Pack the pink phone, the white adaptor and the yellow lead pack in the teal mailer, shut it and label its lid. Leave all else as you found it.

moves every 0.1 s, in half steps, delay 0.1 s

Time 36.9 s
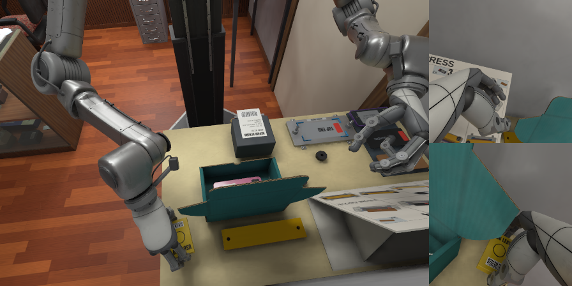C557 R475641277517599503530498404080t511504634i525600636m507600635r489547560e400590366 L575596307430560461462515591036t514476634i526424635m507423635r489456571e610591436

Rt499514500
Rt499514500
R497496503503504501500t499514500
R488486510505514503500t499514500
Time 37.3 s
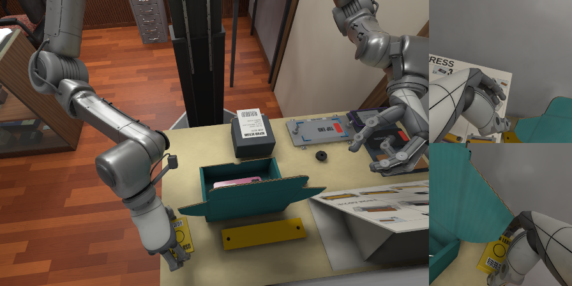C557 R475640277517598503530498405079t511504634i526600636m507600635r489547560e399589366 L575596307430560461462515591036t514476634i526424635m507423635r489456571e610591436

R479476526505524503500t499514500
R465472549507532502500t499514500
R462470571507536502500t499514500
R474470590506536500500t499514500
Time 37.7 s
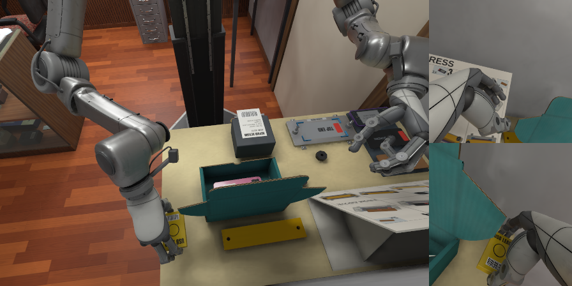C557 R471636282516599505515502401079t511504634i526600636m507600635r489547560e398592369 L575596307430560461462515591036t514476634i526424635m507423635r489456571e610591436

R498468599505534496500t499514500
R531470593505532494500t499514500e528536542
R561472581503530495500t499514500e556536524
R586476565503526497500t499514500e582532508
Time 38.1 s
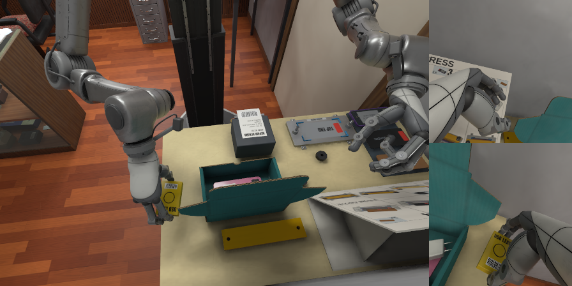C557 R471630300520598503490505401079t511504634i526600636m507600635r489547560e397599381 L575596307430560461462515591036t514476634i526424635m507423635r489456571e610591436

R596482552503522497500t499514500e599528500
R604486537501520497500t499514500e606520492
R607490527499520498500t499514500e612512488
R610496518498520501500t498514500e615504487
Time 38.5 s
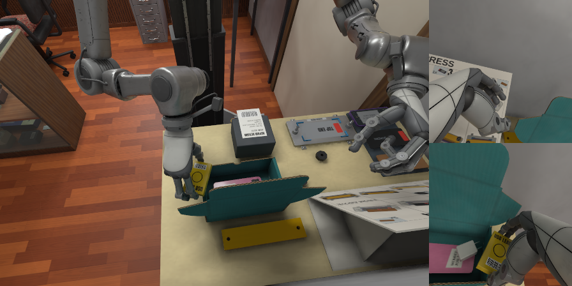C557 R489626311523597501473507404079t511504634i526600636m507600635r489547560e415605382 L575596307430560461462515591036t514476634i526424635m507423635r489456571e610591436

R609502508498522501500t498514500e617494486
R609508499497524503500t498514500e621486485
R601514493497526505500t498515500e619478486
R586520492494530508500t498515500e612472488
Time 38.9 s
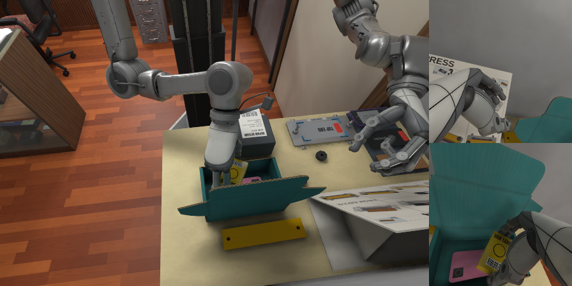C557 R512627312521598496458505409079t511504634i526600636m507600635r489547560e439605380 L575596307430560461462515591036t514476634i526424635m507423635r489456571e610591436

R560526492495530510500t498514500e584468480
R530540497494522508500t498514500e539472471
R508556498t498515500e504484474
R496568499498504501500t498515500e493496490
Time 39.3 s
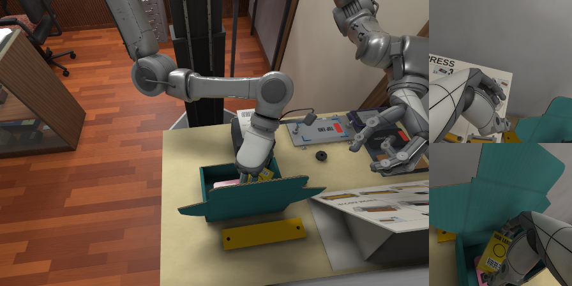C557 R526633310513599489441499419079t511504634i526600636m507600635r489547560e456599376 L576596307430560461462515591036t514476634i526424635m507423635r489456571e610591436

R494568502t498515500
R497554503t498514500
R499534503t498514500 L499498503
R499516503t498515500
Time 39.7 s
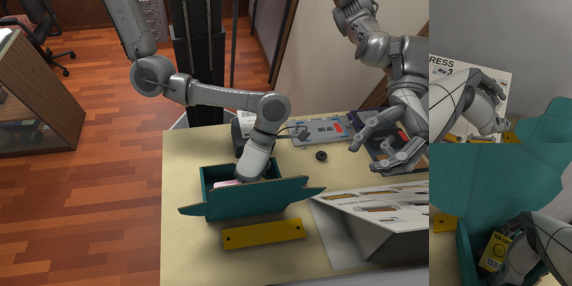C557 R526646310512599488439498421079t511504634i526600636m507600635r489547560e456599376 L575596307430560461462515591036t514476634i526424635m507423635r489456571e610591436

Rt498515500
Rt498514500
Rt498514500
Rt499509500i499496500m500495500 L493502498t500502500i500497500m500498500
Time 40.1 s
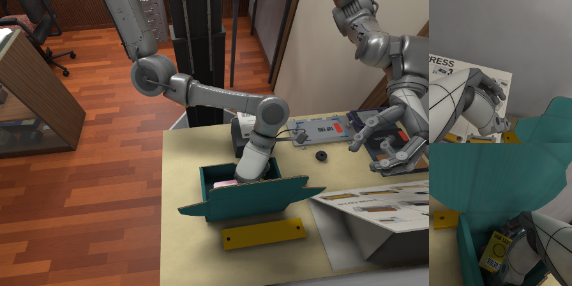C557 R526648310513599488440498420079t511504634i526600636m507600635r489547560e456599376 L575596307430560461462515591036t514476634i526424635m507423635r489456571e610591436

Rt500502500i500499500m500499500 L478514490t499503500i500496500m500497500
Rt500499500i500501500m500501500 L461528483
R496498501 L454534479
R496490501i500501500m500501500 L454534479498500501500
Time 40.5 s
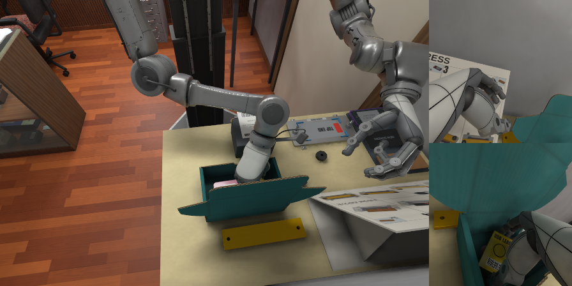C557 R526649310512599488440498420082t511503634i526601635m507601635r489547560e456599376 L572599305430560461462515591042t514478634i526420635m507420635r489456571e607594434

R498472501t500499500i500501500m500501500 L455534478
R498452501t499497500i500504500m500504500 L460528481
R498436501t499494500i500504500m500504500r500498504 L474516489
R498428501t499496500r500497507e500486481
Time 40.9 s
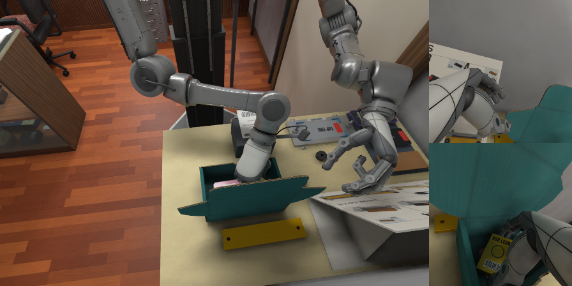C557 R526644310513599488440498420086t510501634i526603635m508603635r489547560e456599375 L563606300429559461462515591042t514478634i526420635m507420635r489456571e599599430

R499422503m499501500r500497507e503484476
R499430503r500499506
R498458501i500499500r500500504
Rr500500503
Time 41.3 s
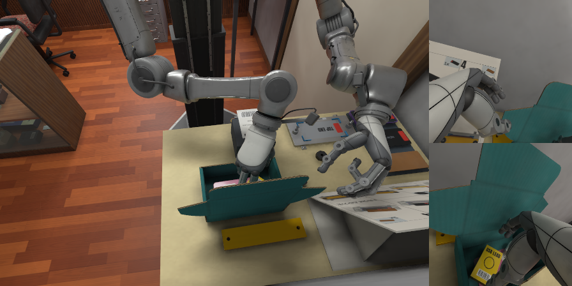C557 R526629310513598488440498420093t510497634i526606635m507606635r489544568e456597372 L562607300430559461462515591042t514478634i526420635m507420635r489456571e597600429

hold
hold
R466492506494492487500t500502500i500497500m500497500
R433484513488482474500t501505500i500494500m500494500
